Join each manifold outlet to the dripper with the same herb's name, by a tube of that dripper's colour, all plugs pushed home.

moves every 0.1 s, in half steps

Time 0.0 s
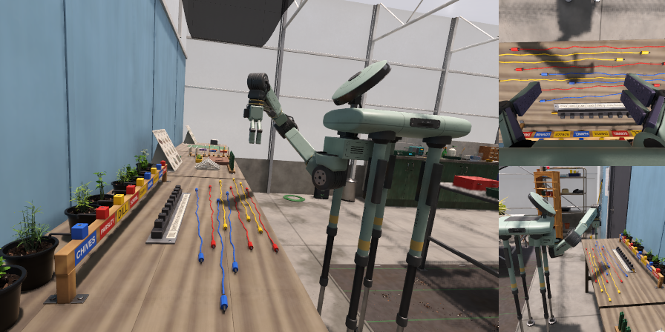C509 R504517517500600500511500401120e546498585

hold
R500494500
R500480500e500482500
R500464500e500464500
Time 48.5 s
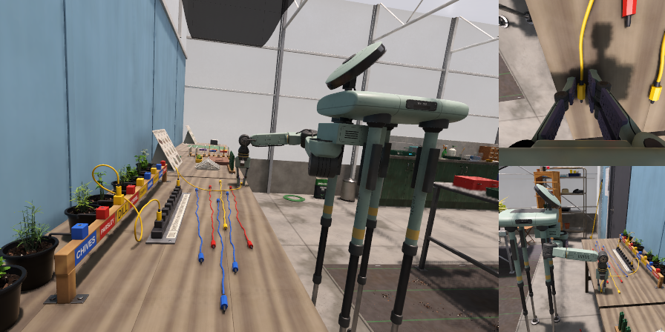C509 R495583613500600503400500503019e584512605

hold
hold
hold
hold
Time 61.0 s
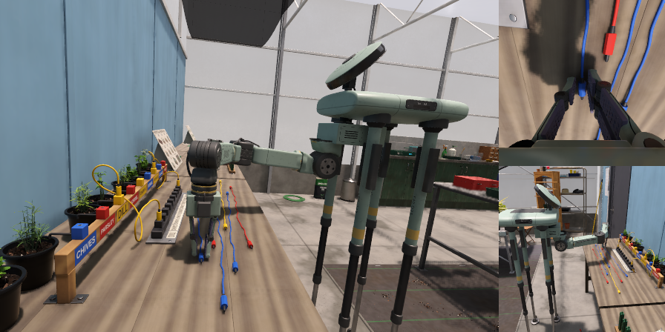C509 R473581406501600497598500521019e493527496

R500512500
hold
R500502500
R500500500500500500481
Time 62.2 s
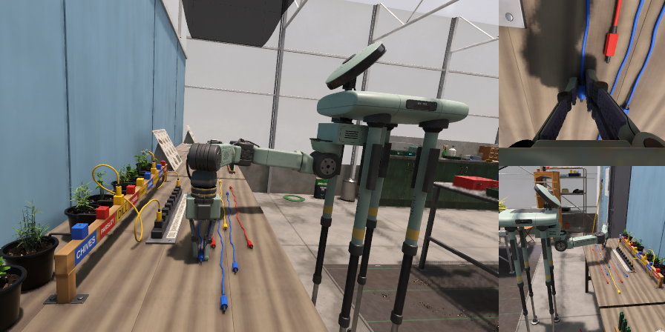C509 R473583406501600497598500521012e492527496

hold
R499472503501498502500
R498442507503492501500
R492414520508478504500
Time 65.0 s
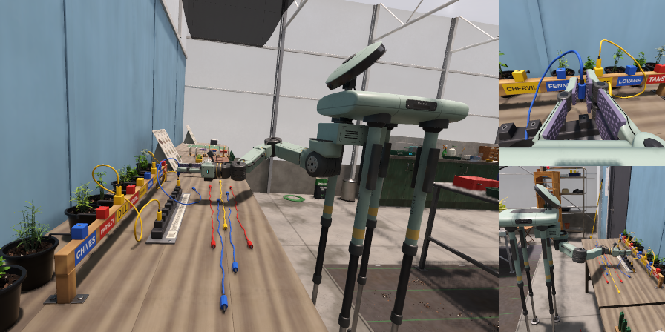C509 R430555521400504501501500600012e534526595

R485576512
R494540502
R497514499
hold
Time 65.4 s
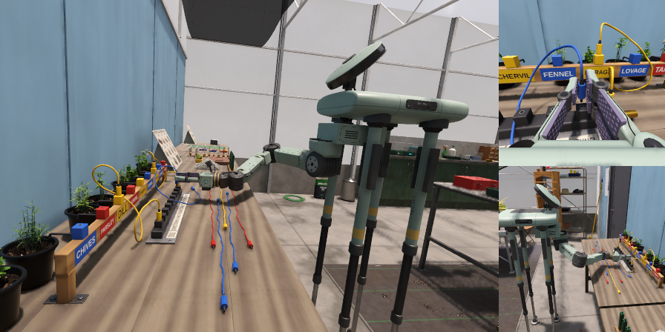C509 R428562522400503500500500600012e534535596

hold
hold
R500498500
hold
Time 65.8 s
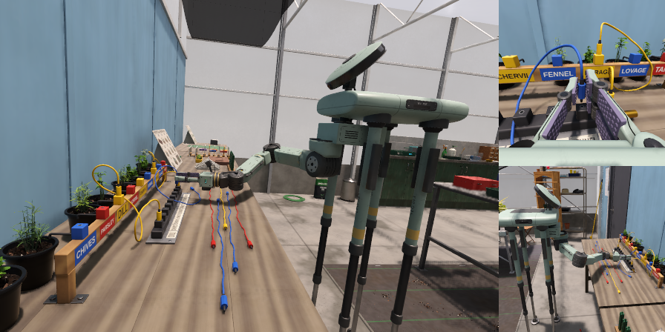C509 R428562522400503500500500600012e534535596

hold
hold
hold
hold
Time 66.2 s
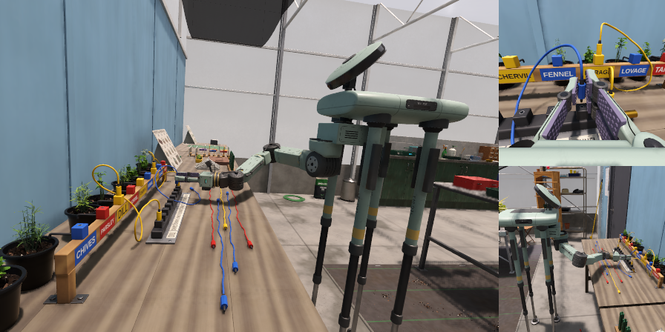C509 R428562522400503501501500600012e534534596

hold
hold
hold
hold
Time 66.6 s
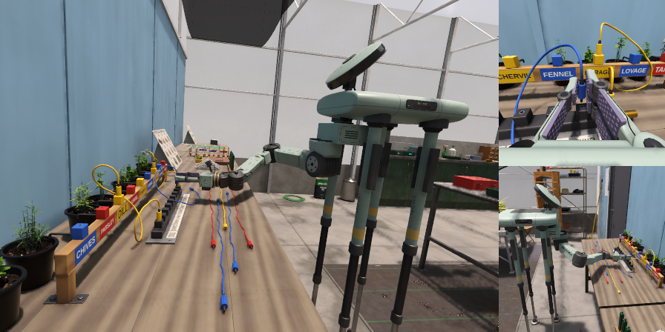C509 R428562522400503501501500600012e534534596

hold
hold
hold
hold
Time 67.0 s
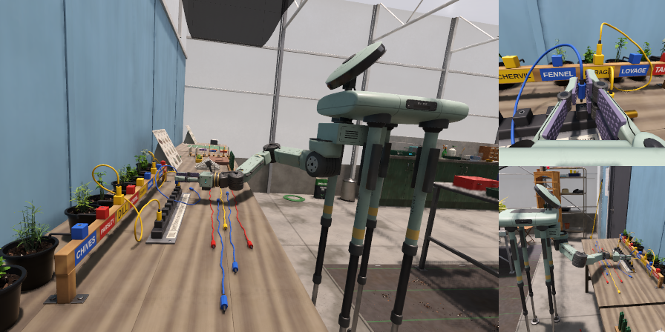C509 R428562522400503501501500600012e534534596

hold
hold
hold
hold
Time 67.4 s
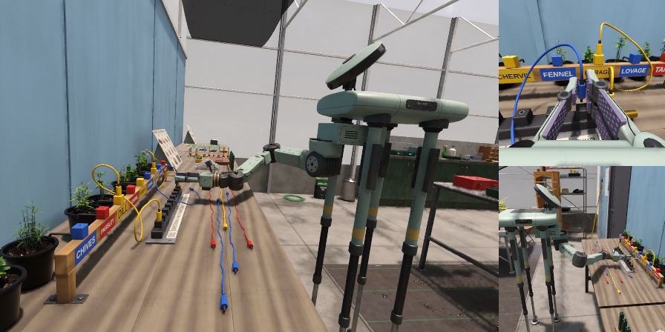C509 R428562522400503501501500600012e534534596

hold
R498506501501500497500
R498512501503500497500
R498518501
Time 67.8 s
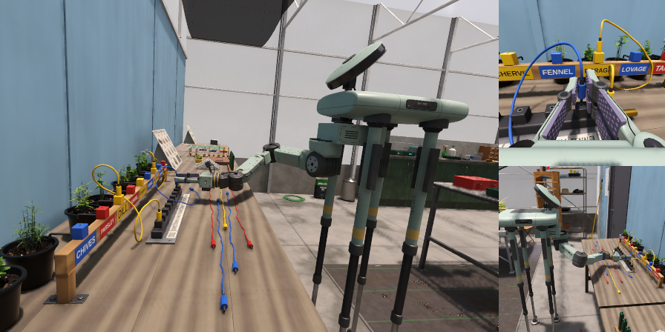C509 R428563522400504501501499600012e534534595

R500520500
R500522500
R500524500
R500530500
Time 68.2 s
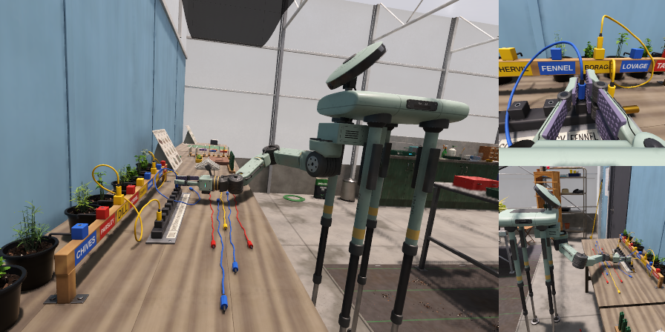C509 R428566522400503501501498600012e534537595

R500534500501500496500
R498536501
R498538501
R498542501
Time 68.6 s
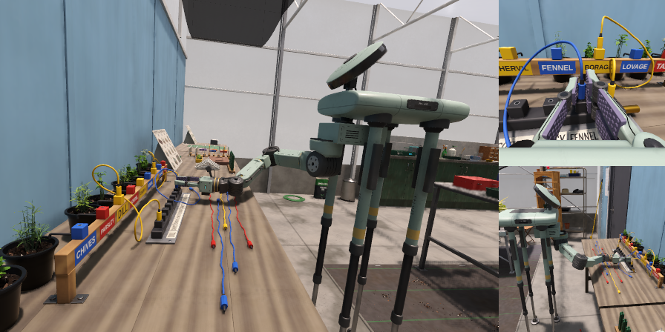C509 R428567522400500501501498600012e533539595

R498544501e494500496
Re494496496
R498536501
hold
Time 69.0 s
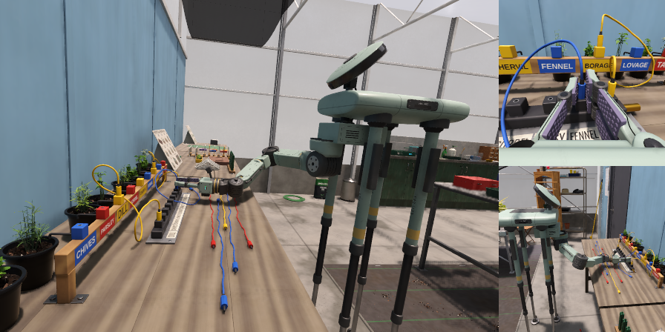C509 R428568522400500501501498600012e533539595

hold
hold
hold
hold
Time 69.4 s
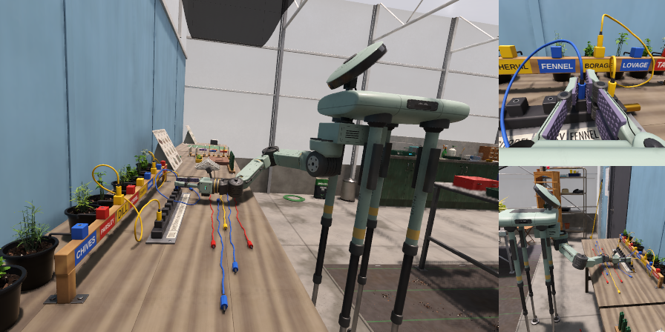C509 R428568522400500501501498600012e533539595

hold
hold
hold
hold
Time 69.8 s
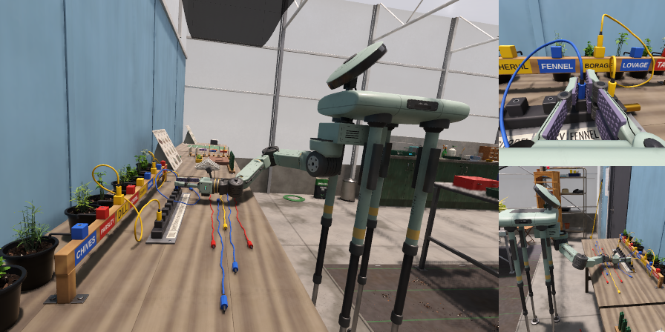C509 R428568522400500501501498600012e533539595

hold
hold
hold
R498526501
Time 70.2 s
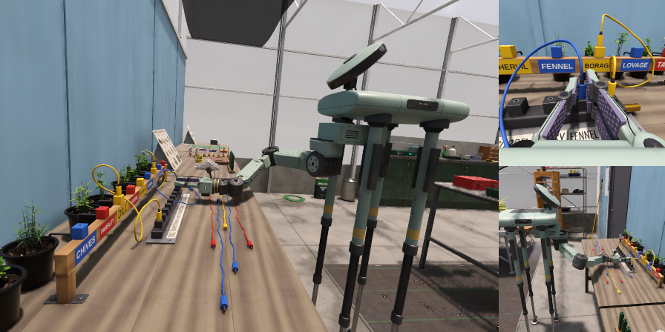C509 R428568522400500501501498600012e533539595

R498518501
R498506501
R498496501
R498494501
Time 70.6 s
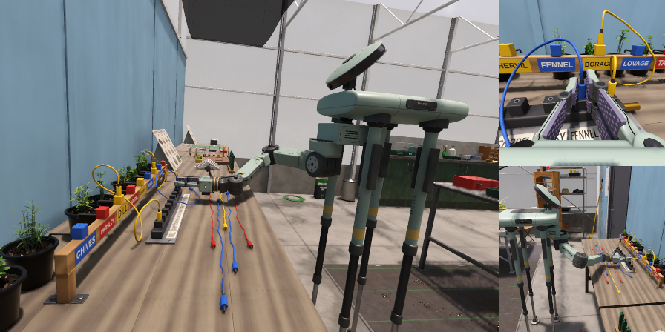C509 R428568522400504501501498600012e533537595

hold
hold
R500494500
hold
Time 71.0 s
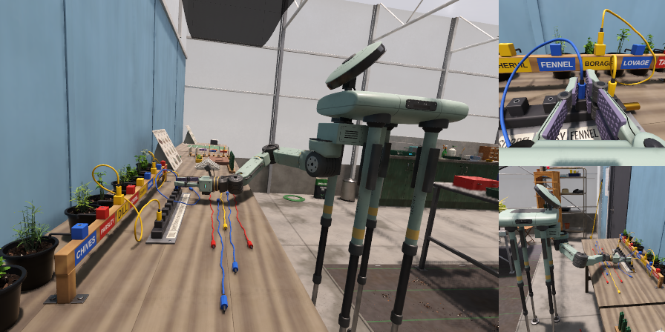C509 R428568522400505501500498600012e533536595

hold
hold
hold
hold
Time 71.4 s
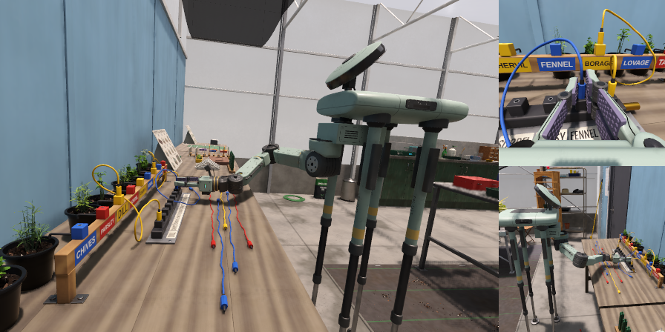C509 R428568522400506501500498600012e533535595

hold
R502498499500500500500
hold
hold
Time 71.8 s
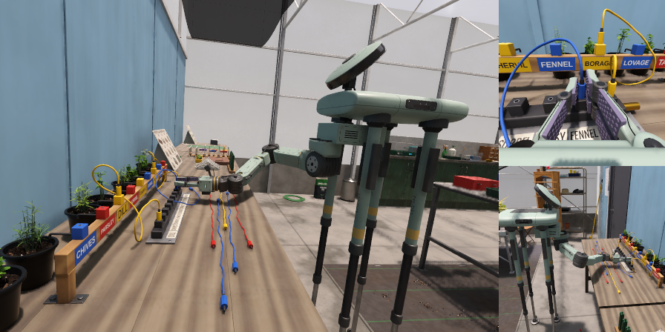C509 R428568522400506501500498600012e533535595

hold
hold
hold
hold
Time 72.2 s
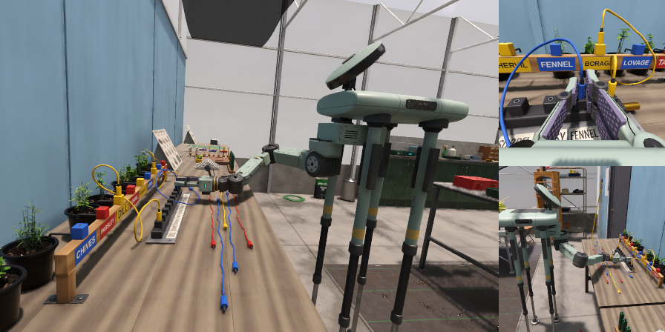C509 R428568522400506501500498600012e533535595

hold
hold
R500498500500500500510
hold
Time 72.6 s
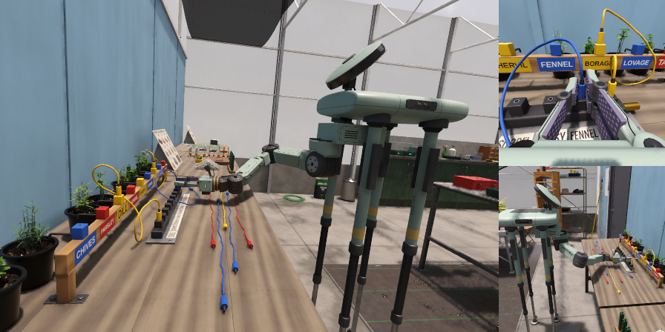C509 R428568522400506501501498600014e533535595

hold
hold
hold
hold
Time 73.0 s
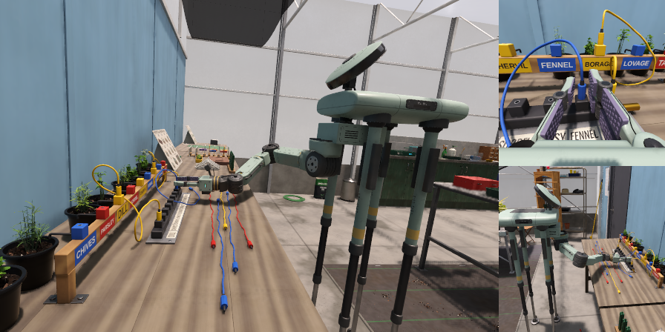C509 R428567522400506501500498600022e533535595

hold
hold
R524496502499500503500
R545486501499500503497
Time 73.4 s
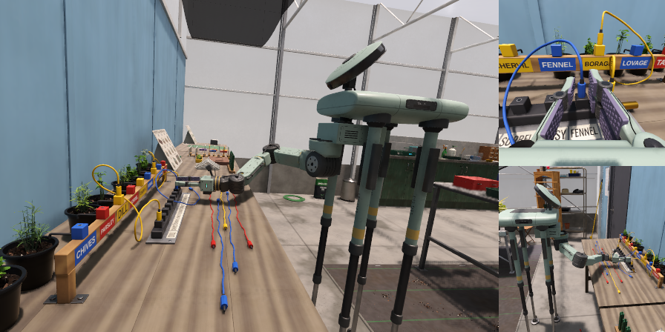C509 R429567522400505501500498600022e534535595

R541464502500498500500
R520440501499492498497
R508418505501478496500
R508410510501462491500
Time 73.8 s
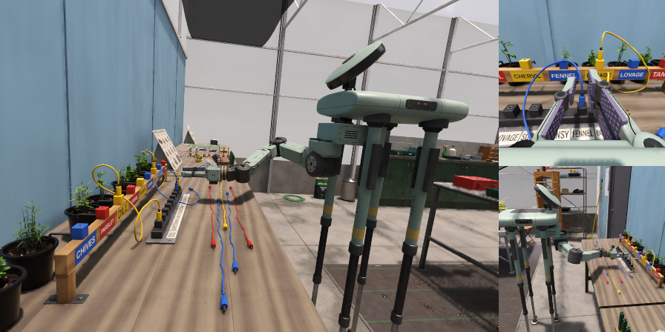C509 R435556522400506494494499600019e542526599

R508422516502452487500
R507440519503448484500
R503460520505446483500
R501472521508446482500
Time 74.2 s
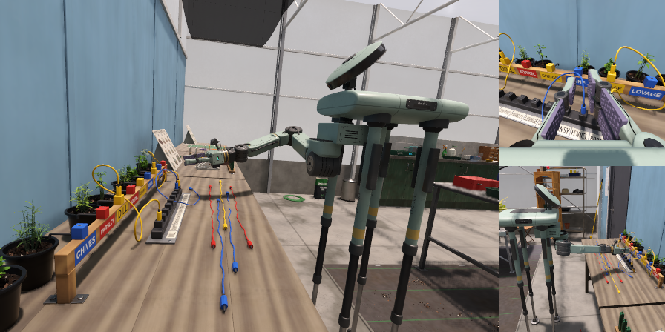C509 R437543526412518456456500590019e561510603

R501480525512448481500
R499486526514450480500
R498492529515450482500
R498494529519450482500
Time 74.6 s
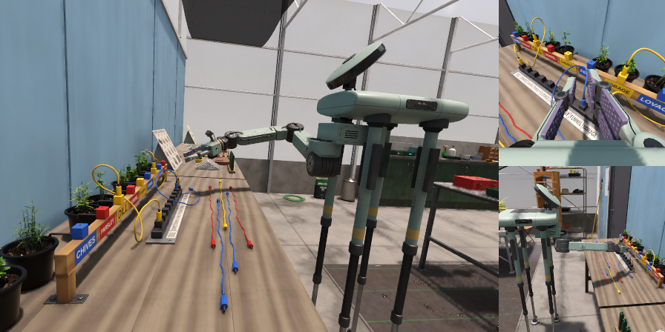C509 R436540531436534432427500569019e562505601

R499498528522452484500
R498498529525452482500
R496504531526454484500e425496470
R495506534531454485500e419502465
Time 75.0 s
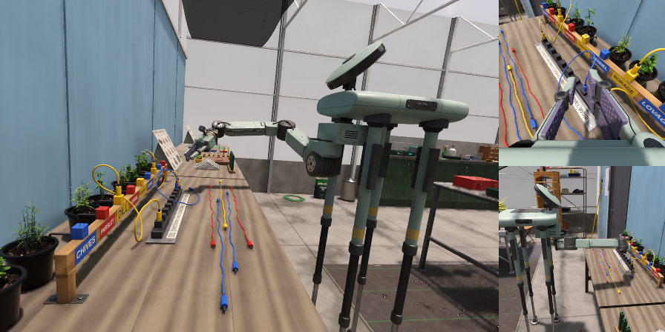C509 R436540538465553423409500541019e549503597

R496510536532456488500e417500460
R496510536535458492500
R494512536536458493500
R494514536537458495500
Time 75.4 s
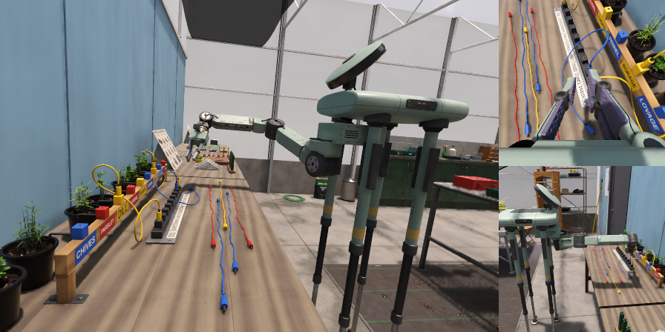C509 R435542546491572431401499512019e533502588

R493516539539458496500
R493520539540460500500
R492520537542462504500
R491522539541462507500
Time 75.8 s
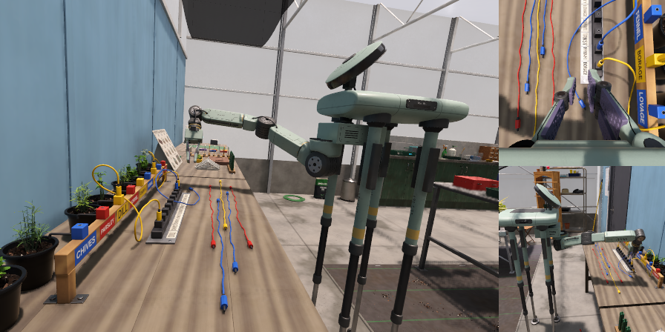C509 R434545553506587450401500487019e520501577

R489524540540462511500
R489530540541462513500
R490538538540462515500
R490546538538462516500e509494507
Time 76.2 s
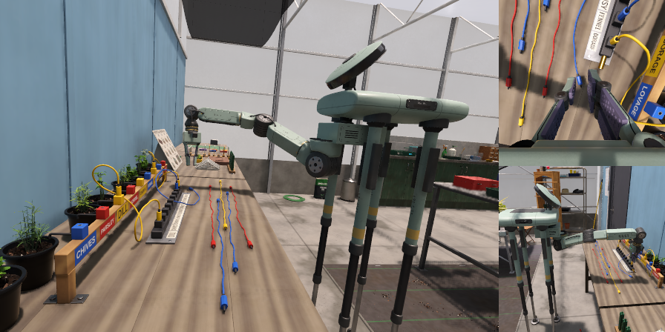C509 R432552562508598482409500458019e517499572

R490564538535464519500e518516532
R490578531530466519500e519532542
R492578520520476514500e515540537
R495568510512486509500e507534525
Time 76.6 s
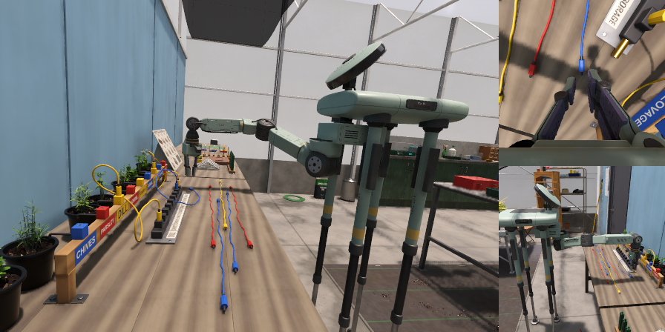C509 R430567568499600501420500440019e520504578

R499540503
R500514500
hold
hold
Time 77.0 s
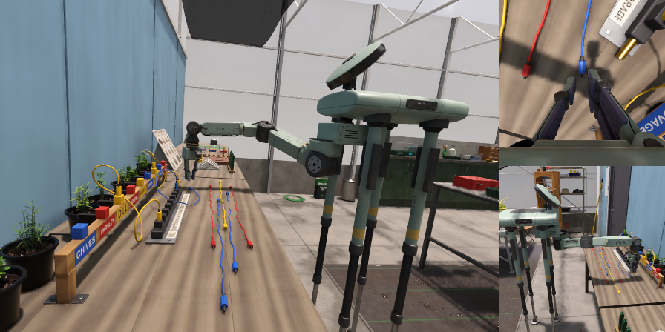C509 R430570568498600502421500439019e521506580

R515534482
R528564466
R525566470
R509540488
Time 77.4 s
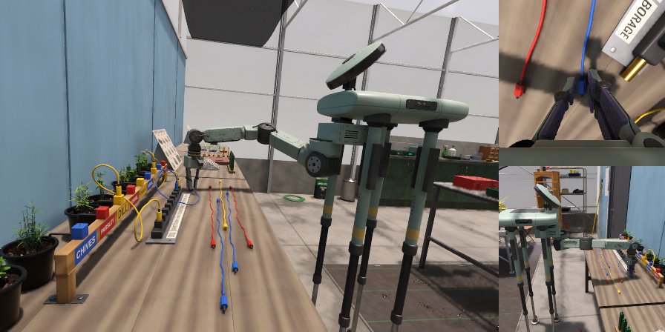C509 R434580563498600503420500439019e522509582

R502522499
R500514500
hold
hold
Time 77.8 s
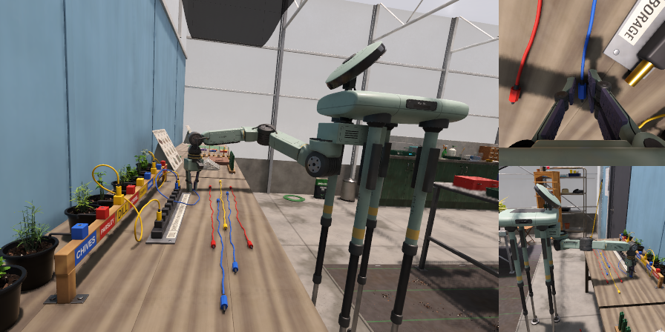C509 R434583563498600502420500439019e522510583

R500500500500498500481
hold
hold
hold
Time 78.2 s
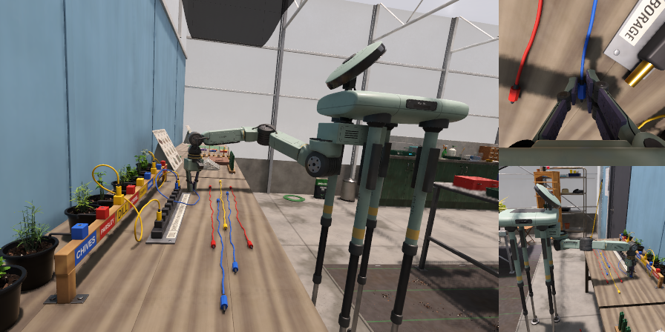C509 R434583563498600502421500439013e522510583

hold
hold
hold
hold
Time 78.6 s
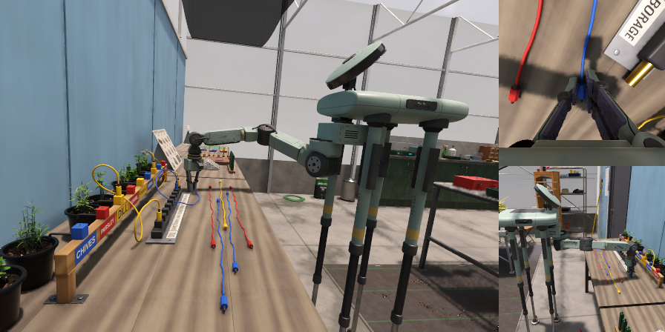C509 R434583563498600502421500439012e522510583

hold
hold
R500474500497502499500
R499442498497504497500
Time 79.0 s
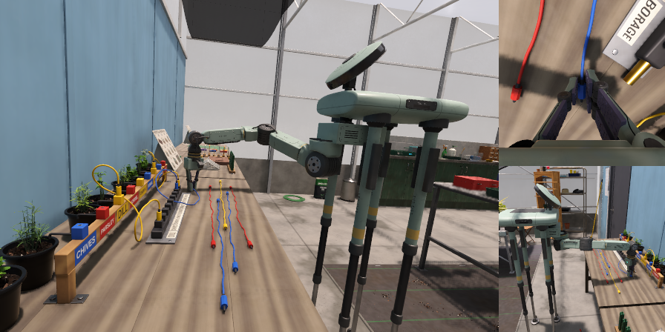C509 R434580563499600501420500439012e522510583

R495406493491510493500
R495390487483516487500
R493388479474524482500
R490400474467530480500
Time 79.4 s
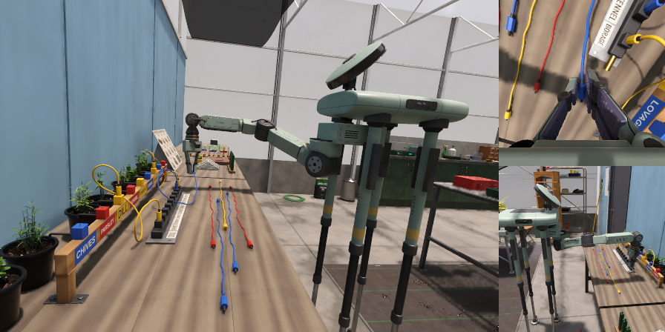C509 R433558560507599487413500451012e519505578

R487416469463534479500
R487432469462534482500
R486442467462534484500
R485448465461534486500
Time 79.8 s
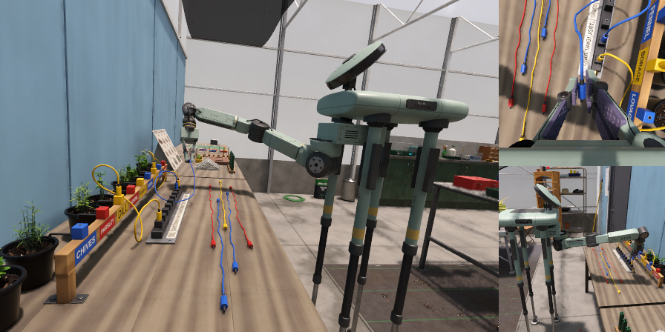C509 R430543553511590459404500473012e512507570

R483452464460534489500
R481460464459534492500
R480460463458536496500
R480462463459536498500
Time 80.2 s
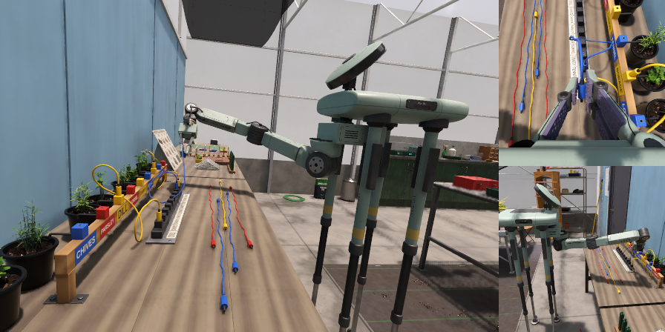C509 R426535546501575433400500497012e510510570

R479462461460538500500
R477464459460538502500e548518561
R476464458460538506500
R476466458461538510500
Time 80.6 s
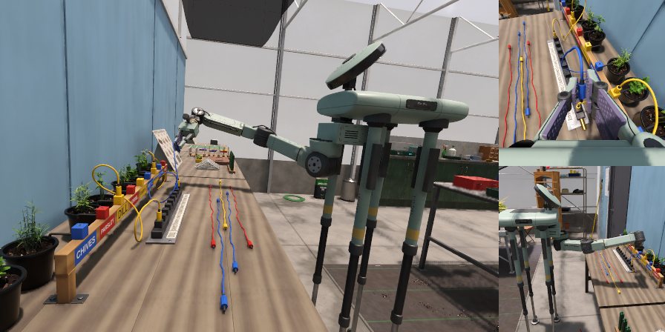C509 R421527537480554418403500523012e520514582

R475468456464540511500
R473470454464542513500
R473474454468542516500
R472476453470542517500
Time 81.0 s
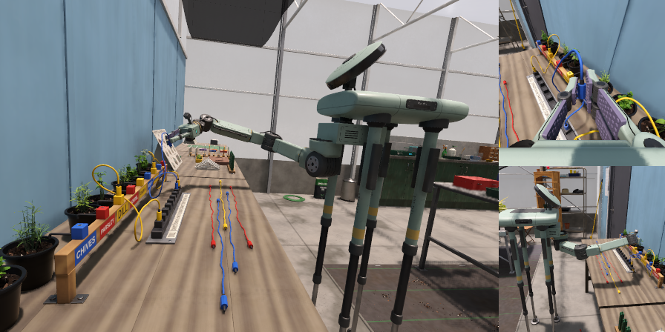C509 R416522529455533417412500547012e531520592

R472478451473544518500
R470484447475546520500
R470492447479548518500
R471502444485548516500
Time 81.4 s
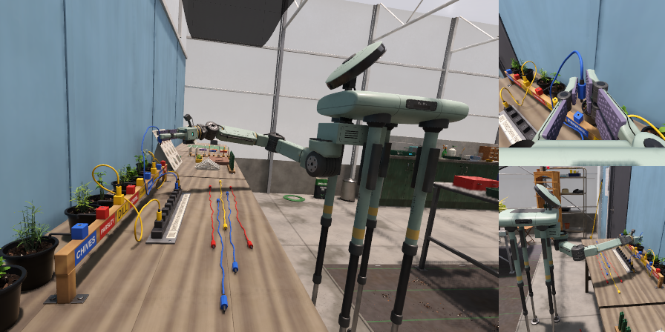C509 R409518519429513431431500572012e536521596

R471524443488550515500
R472550446494550513500e464384436
R479584461498544507500e450434439
R485610476501534502500e447502460
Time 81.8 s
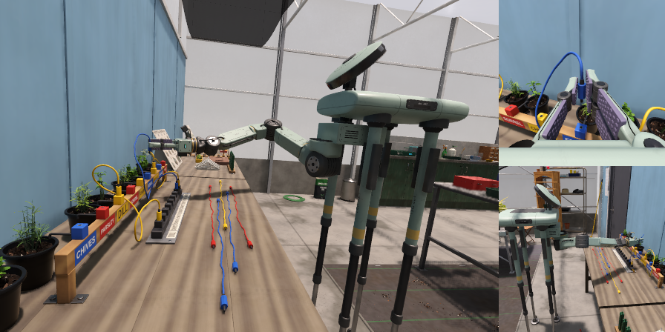C509 R403530508408502461461500592012e530503586

R491604488502518499500
R497580492502508499500
R499540498
hold
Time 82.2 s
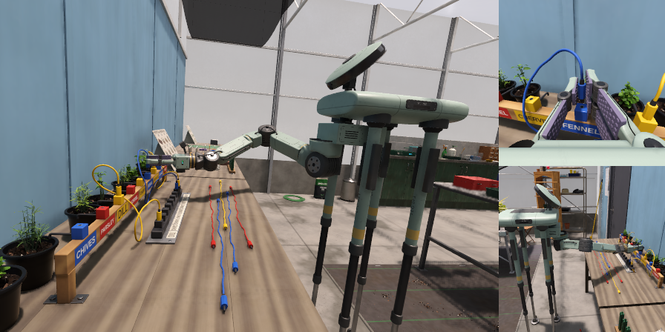C509 R402544507406503466466500594012e524511584

R500500500
hold
hold
hold
R498506501502500499500
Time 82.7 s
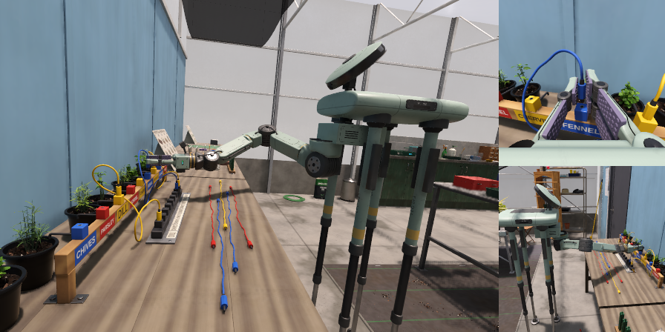C509 R402544507406503466466500594012e524511584

R498512501
R497518499502500499500
R500520500
R500524500
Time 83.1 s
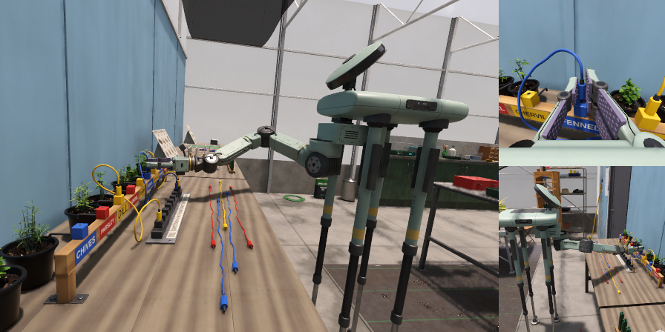C509 R402547507406503466466499594012e523513584

R500526500
R500532500
R500538500
R500540500
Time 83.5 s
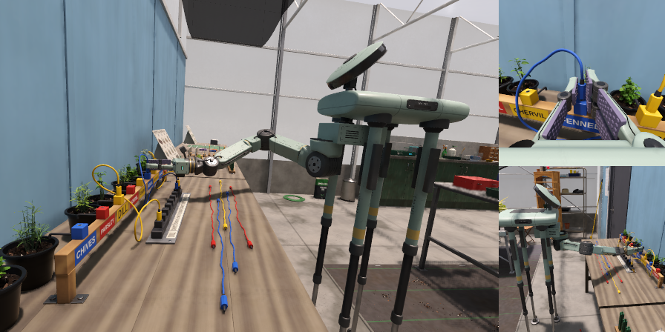C509 R402548507406500466466498594012e522517585

R498544501
R497548499
R497550499
R497546499
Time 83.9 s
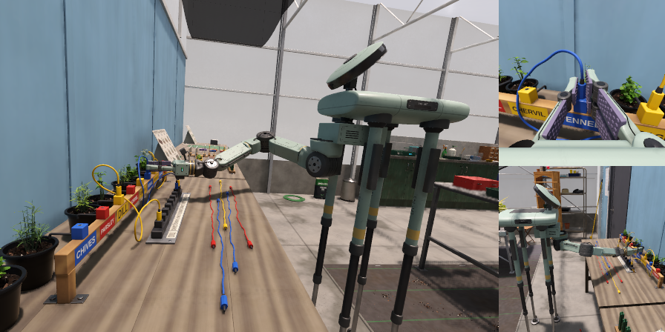C509 R402550507406499466466498594012e522520585

hold
hold
R497532499
R497520499
R497508499
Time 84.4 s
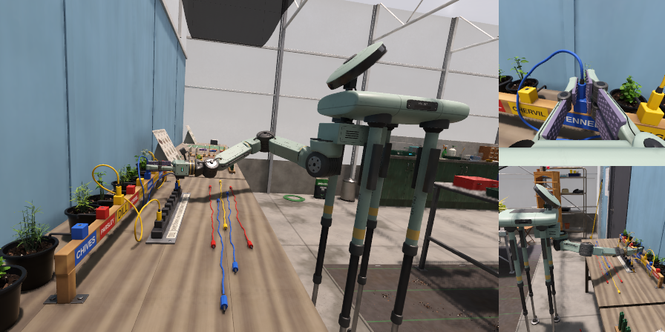C509 R402550507406500466466498594012e522519585

R498496501
R500494500
R500494500
hold
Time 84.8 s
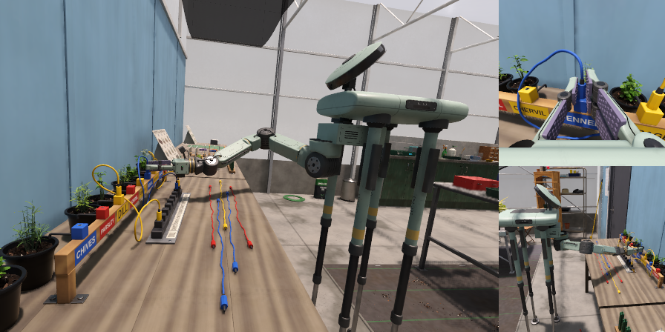C509 R402550507406504466466499594012e523515585

hold
R500498500
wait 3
R502498499500500500510
hold
